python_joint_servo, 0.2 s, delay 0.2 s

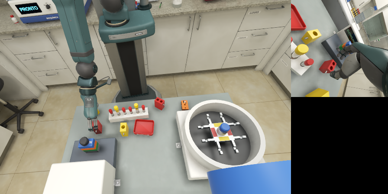R joints 19 41 120 -20 -23, 553 -166 96, 0 -25 -97, 100 0 0, 56, tips 15 11 124, 24 82 125, 6 82 125. Torso joints 708. Base. Camera 900 64 669, -60 2 -80, 15 99 -8
arm.servo_j([0.325, 0.709, 2.100, -0.356, -0.407])
arm.gripper.move(0.056)
arm.move_thumb(0.015, 0.011, 0.124)
arm.move_index(0.024, 0.082, 0.125)
arm.move_middle(0.006, 0.082, 0.125)
torso.move(0.708)
base.move(0.000, 0.000, 0.000)

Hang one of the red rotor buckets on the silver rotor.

arm.servo_j([0.339, 0.723, 2.095, -0.364, -0.416])
arm.move_thumb(0.015, 0.012, 0.124)
